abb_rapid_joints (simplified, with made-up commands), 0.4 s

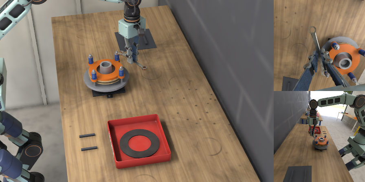R joints 3 41 1 65 -1 75 58, 637 -25 147, -1 0 -100, -87 -50 1, 12. Torso joints 328. Base. Camera 364 -1563 1231, 14 76 -63, 98 -19 -1
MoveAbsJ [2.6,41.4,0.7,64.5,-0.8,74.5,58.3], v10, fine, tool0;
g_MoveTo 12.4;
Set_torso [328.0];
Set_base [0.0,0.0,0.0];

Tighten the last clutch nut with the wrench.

MoveAbsJ [11.4,33.3,5.9,75.4,-3.5,71.9,38.2], v200, fine, tool0;
g_MoveTo 0.0;
Set_base [0.1,0.1,0.0];
